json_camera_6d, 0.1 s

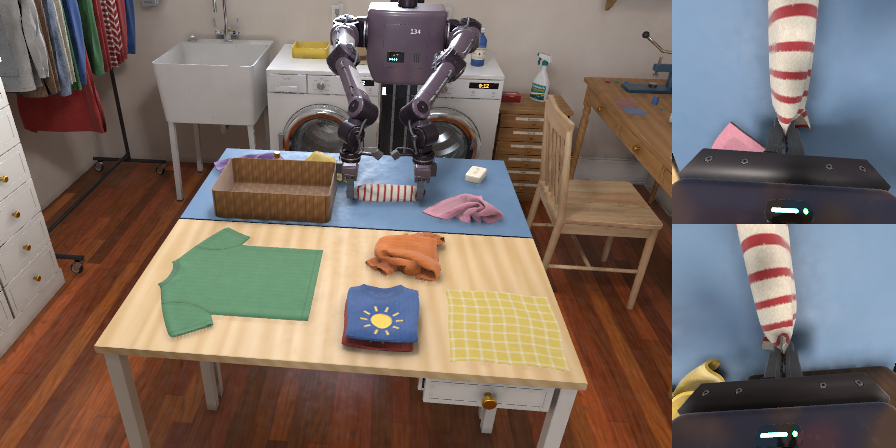R 46 -99 1820, 0 86 51, -10 51 -85, 4. L 271 -91 1810, 0 86 51, 9 -51 86, 4. Base. Camera 870, 0 -86 -51
{"right": {"position": [0.046, -0.099, 1.820], "rotation": [0.995, 0.050, -0.084, -0.098, 0.510, -0.854], "gripper": 0.004}, "left": {"position": [0.271, -0.091, 1.810], "rotation": [-0.996, -0.046, 0.080, 0.092, -0.508, 0.856], "gripper": 0.004}, "base": [0.000, 0.000, 0.000]}

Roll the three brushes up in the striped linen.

{"right": {"position": [0.045, -0.098, 1.819], "rotation": [0.995, 0.051, -0.083, -0.097, 0.494, -0.864], "gripper": 0.022}, "left": {"position": [0.271, -0.090, 1.808], "rotation": [-0.996, -0.047, 0.080, 0.093, -0.493, 0.865], "gripper": 0.022}, "base": [0.000, 0.000, 0.000]}
